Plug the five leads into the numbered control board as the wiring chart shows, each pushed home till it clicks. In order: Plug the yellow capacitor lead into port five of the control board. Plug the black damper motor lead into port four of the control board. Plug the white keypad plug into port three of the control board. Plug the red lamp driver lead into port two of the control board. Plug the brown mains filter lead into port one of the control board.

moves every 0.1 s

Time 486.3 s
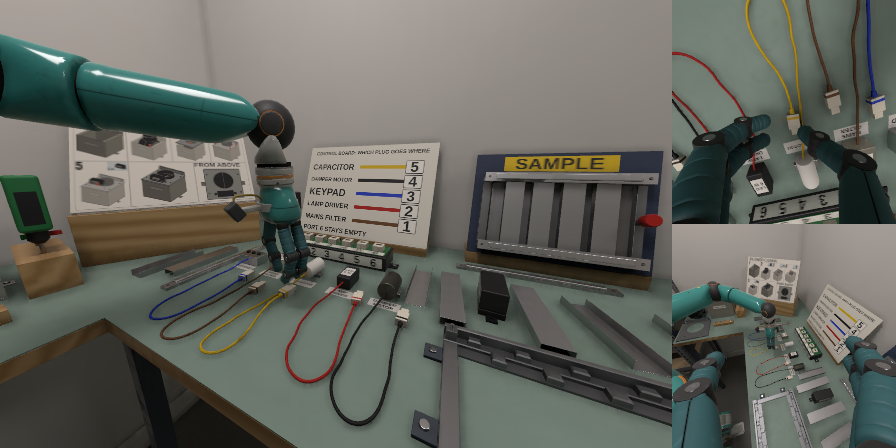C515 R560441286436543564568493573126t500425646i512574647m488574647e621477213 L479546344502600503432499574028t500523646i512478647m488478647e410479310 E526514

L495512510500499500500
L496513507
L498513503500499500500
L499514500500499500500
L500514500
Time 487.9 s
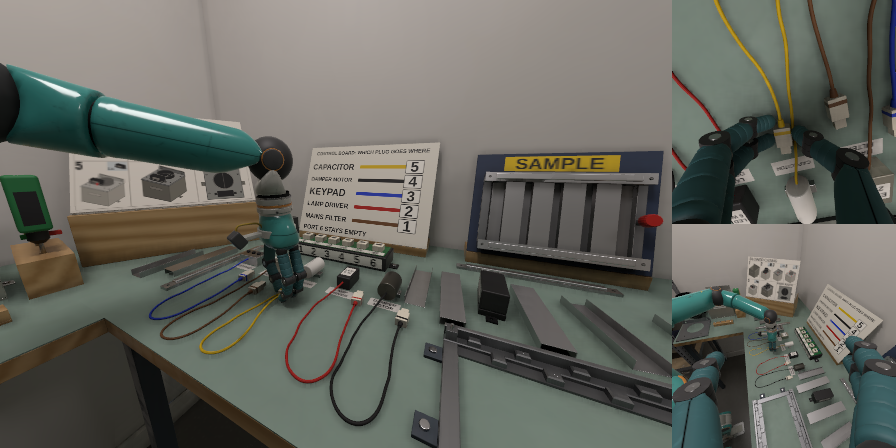C515 R560441286436543564568493573126t500425646i512574647m488574647e621477213 L477557347502600503431499572015t500516646i512483647m488484647e411485310 E526514

Lt500494500i500505500m500505500
Lt500499500i500505500m500501500
Lt500495498i500503499m500504499
Lt500488495i500508497m500509497
Lt500482492i500512495m500514495
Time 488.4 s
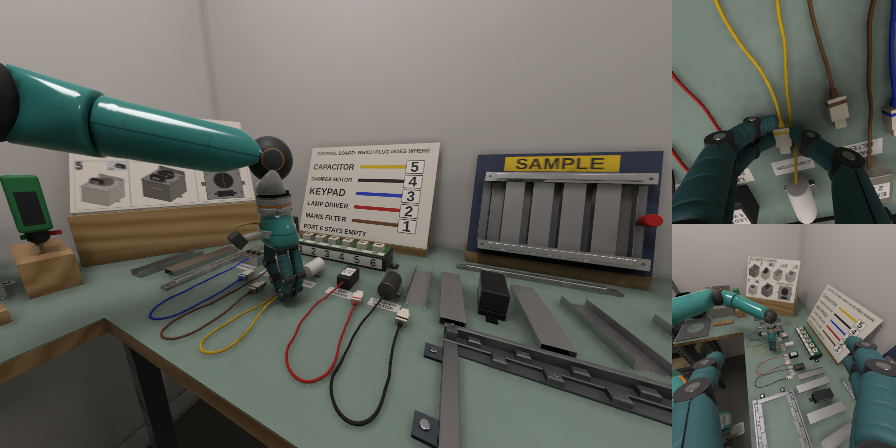C515 R560441286436543564568493573126t500425646i512574647m488574647e621477213 L477557347502600503431499572011t500513646i512486647m488485647e411485310 E526514

Lt500481491i500513494m500515494
Li500513495
hold
Lt500483492
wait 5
L500498500
L500495500
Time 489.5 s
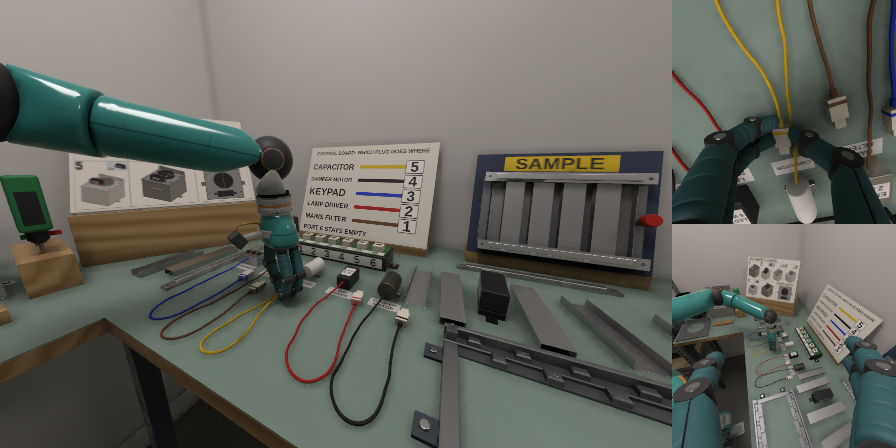C515 R560441286436543564568493573126t500425646i512574647m488574647e621477213 L477557347502600503431499572009t500512645i512487647m488485647e411485310 E526514

L500489500
L500484500e499489500
L500480500
L500480500
L500488500
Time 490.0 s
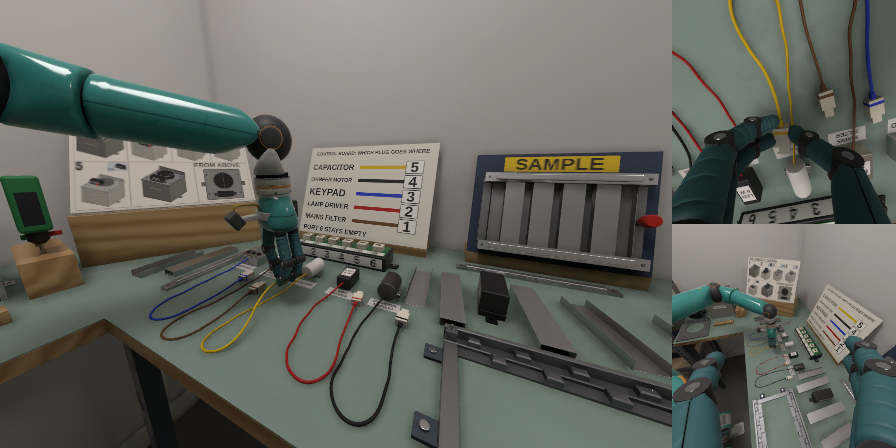C515 R560442286436543564568493573126t500425646i512574647m488574647e621477213 L477549347502600503431499572009t500512645i512487647m488485647e410480310 E526514

hold
hold
hold
L501495500502496499500
L501491500504490498500
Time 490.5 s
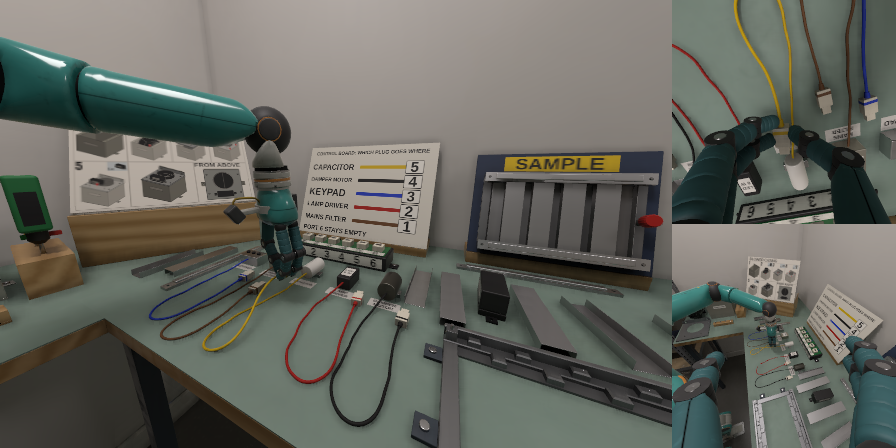C515 R560442286436543564568493573126t500425646i512574647m488574647e621477212 L477546347503600505428499569009t500512645i512487647m488485647e409479310 E526514

L501488501507481495500
L502487502510473492500
L505485504511466489500
L508484506512462485500
L512483509512462482500
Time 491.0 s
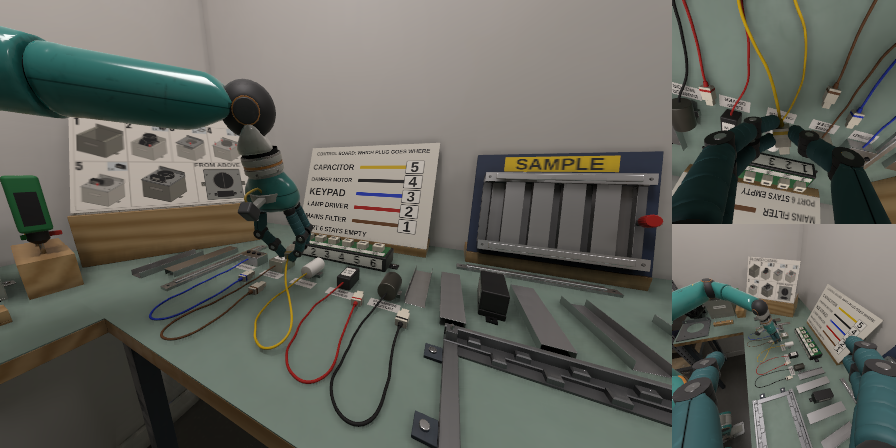C515 R560442286436543564568493573126t500425646i512574647m488574647e621477213 L480538350513595530402508519009t500512645i512487647m488485647e403477307 E526514

L515483511511462480500
L518484515509463477500e501503501
L521486518508465475500
L524488521508466473500
L526489522508467471500
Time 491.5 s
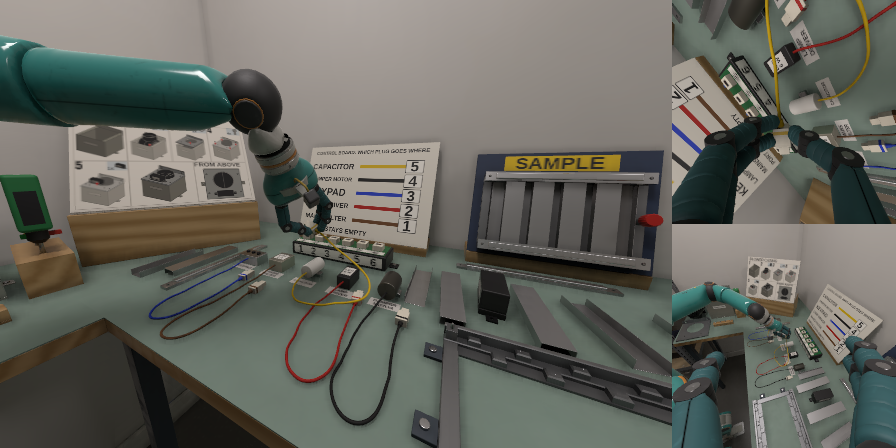C515 R560441286436543564568493573126t500425646i512574647m488574647e621477213 L491530359524580554419547466009t500512645i512487647m488485647e404480308 E526514

L526492523506469469500
L527495524506471466500
L527498524505473465500
L526500524504475463500
L525502523504478462500
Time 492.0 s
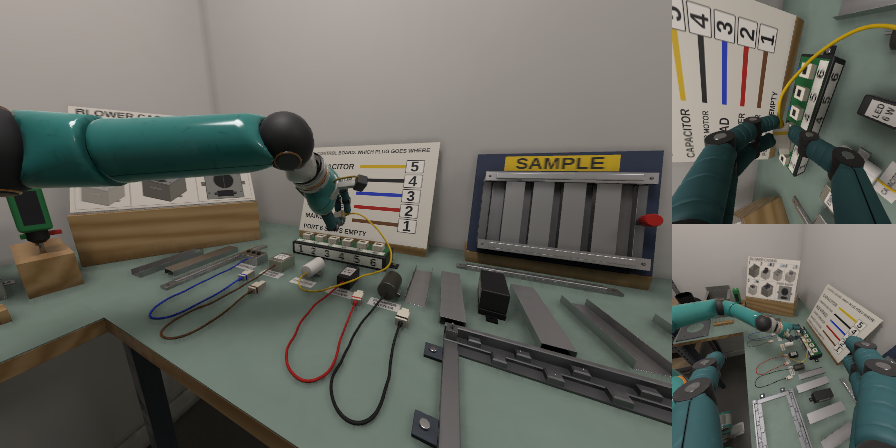C515 R560441286436543564568493573126t500425646i512574647m488574647e621477213 L506527372533556576488582444009t500512645i512487646m488485647e414498309 E526514

L524505522504480461500e523546490
L521507521504482459500e523548485
L519508519503484458500e524551480
L515511515502487457500e525552474
L511511513503490457500e526550469
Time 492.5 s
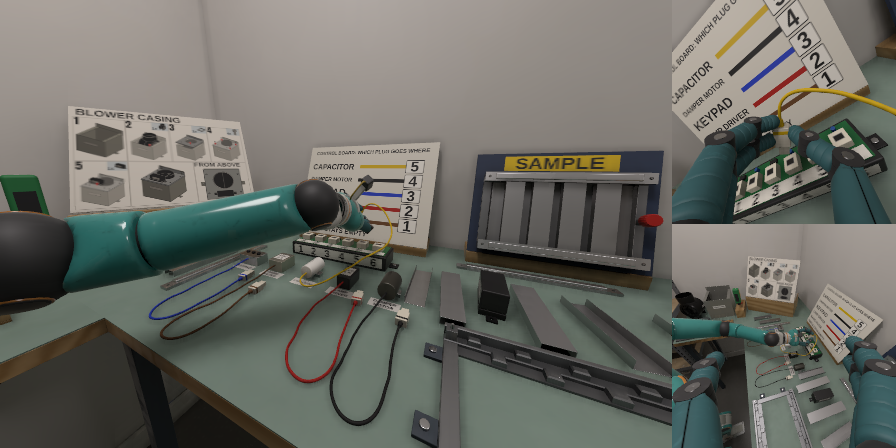C515 R560441286436543564568493573126t500425646i512574647m488574647e621477213 L518530384538521590570557457009t500512645i512487646m488484647e426524300 E526514

L507510510503493461500e526544467
L505512507502496466500e526537468
L504510505502498475500
L502509503501499485500
L501505501501499493500e511510489
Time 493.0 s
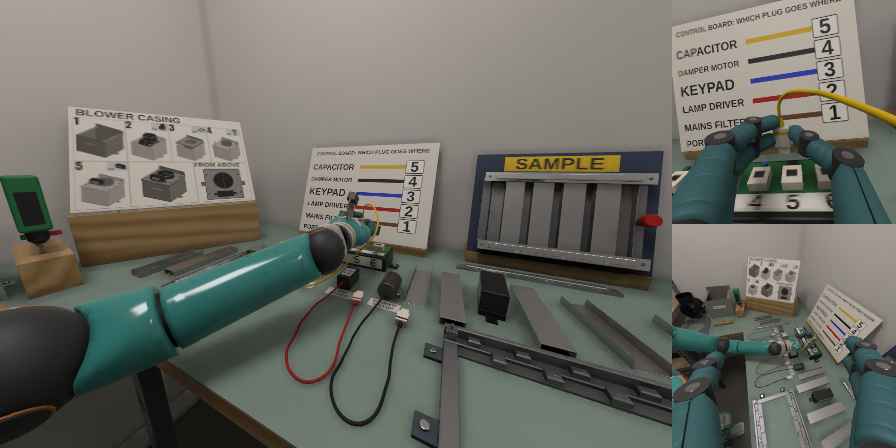C515 R560441286436543564568493573126t500425646i512574647m488574647e621477213 L520535387539501592590519462009t500512645i512487646m488484647e438541286 E526514

Le506505494
hold
hold
hold
L500507497
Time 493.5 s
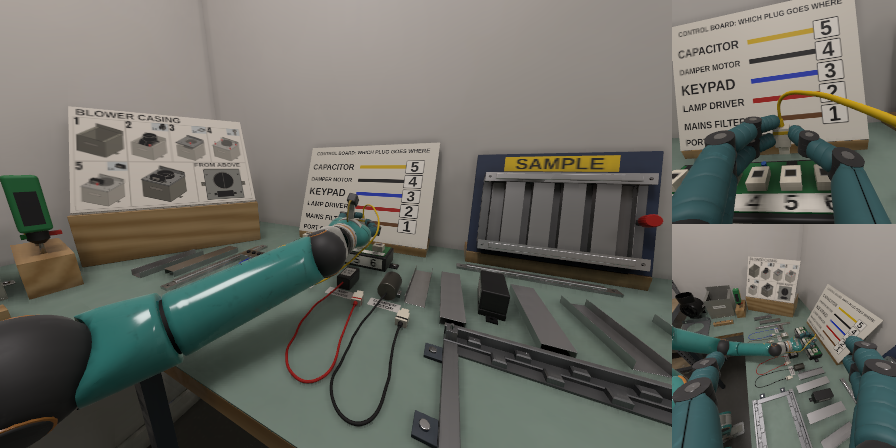C515 R560441286436543564568493573126t500425646i512574647m488574647e621477213 L520535387538500592591519462009t500512645i512487646m488484647e440542285 E526514

L500512495499501499500
L500512496
L500507499e506506492
L500507500e508506491
L500507500e507505493
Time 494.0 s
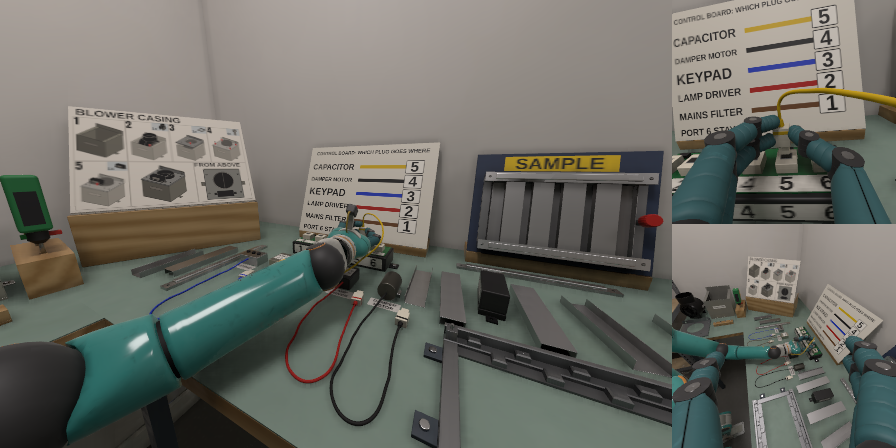C515 R560441286436543564568493573126t500425646i512574647m488574647e621477213 L520541385539501592590518461009t500512645i512487646m488484647e442545281 E526514

L500505500
L500505500
L500505500
L500507500e506504493
L499507500
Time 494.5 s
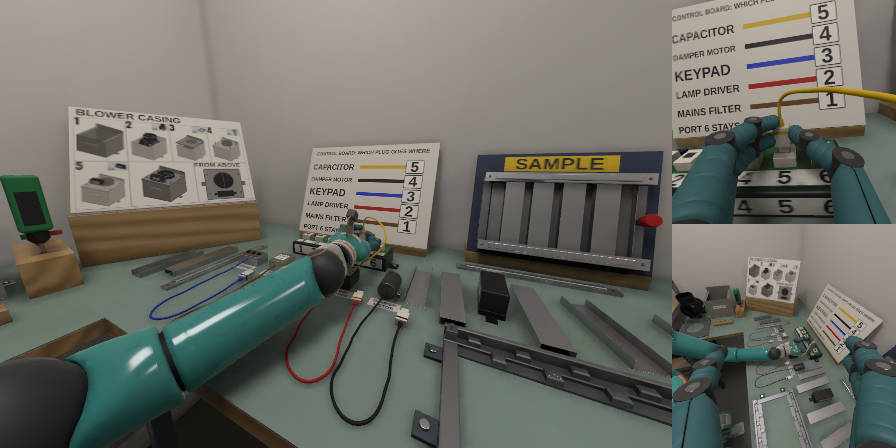C515 R560441286436543564568493573126t500425646i512574647m488574647e621477213 L521542385539500592590518461009t500512645i512487646m488484647e444546278 E526514

hold
hold
L499506501
L499509501e507503493
L499511500e509504491
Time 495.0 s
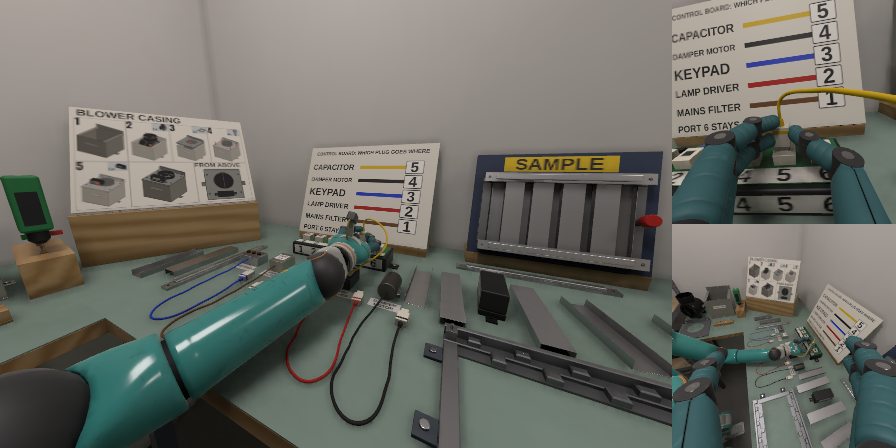C515 R560441286436543564568493573126t500425646i512574647m488574647e621477213 L521544385539500592590518461009t500512645i512487646m488484647e446547277 E526514

L499512500e508504492
L499512501
hold
hold
hold
L499505501i500512495
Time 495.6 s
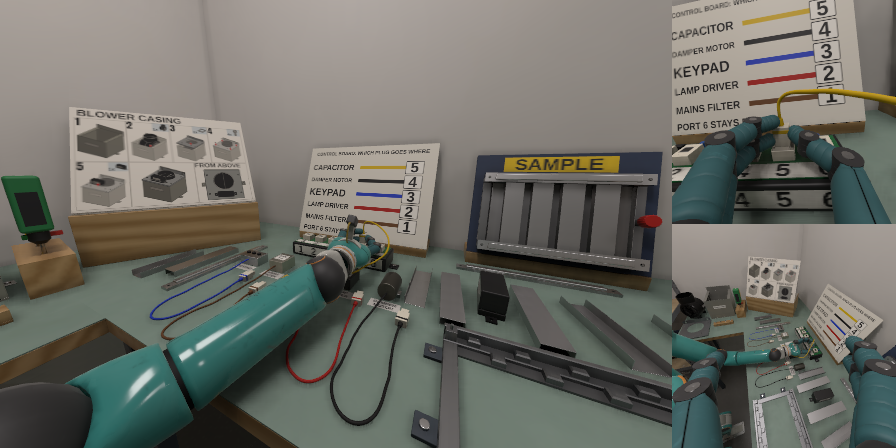C515 R560442286436543564568493573126t500425646i512574647m488574647e621478213 L521545385539500592590518461009t500512645i512487646m488484647e448548275 E526514

L499502501t500489495i500508497m500511496
L499501501t500499498i500500499m500503498
L499501501t500506500i500495500m500498499
L499500500t500507500i500494500m500497499
L498499498t500507500i500494500
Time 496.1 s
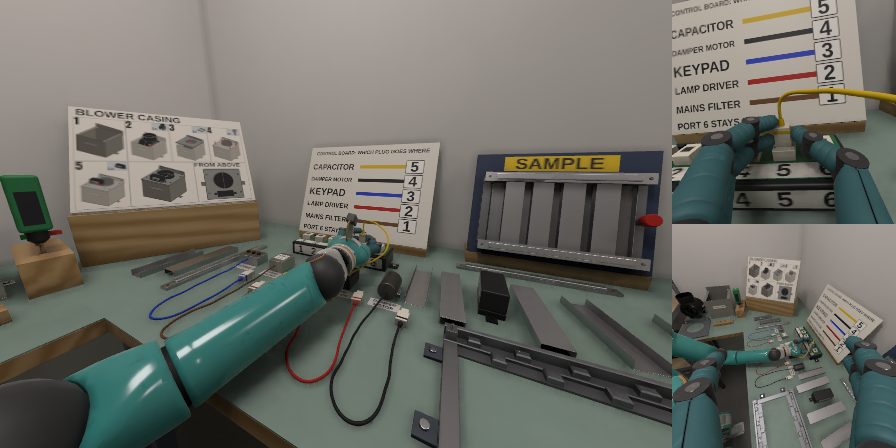C515 R560441286436543564568493573126t500425646i512574647m488574647e621477213 L520545385539501592590518461016t500517645i512484646m488483647e447548275 E526514

L496497494t500504501i500495501
L494496490t500501500i500499500
L492494485
L492491483500500501500i500501500
L494490487500500505500
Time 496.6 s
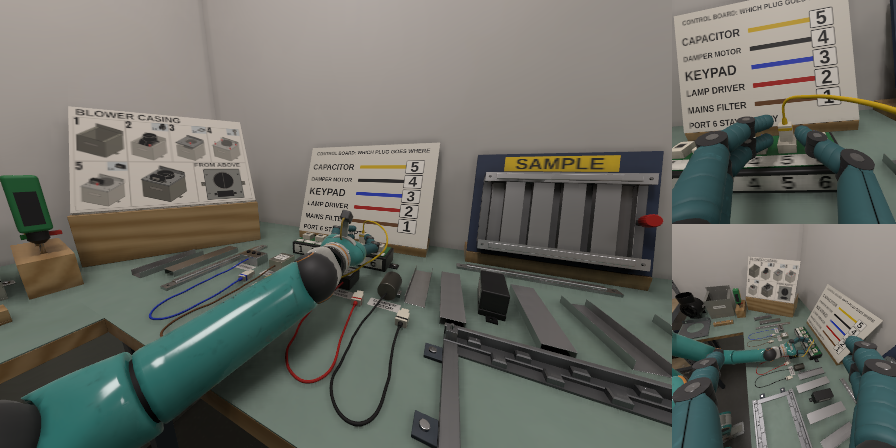C515 R560441286436543564568493573126t500425646i512574647m488574647e621477213 L517542379539501592590518461022t500520645i512481646m488481646e441550272 E526514

L497492492500500510500
L499491493499501519500e476485524
L500490491498503529500e471475535
L500489488498506537500e472467539
L501489484498509541500e478462539
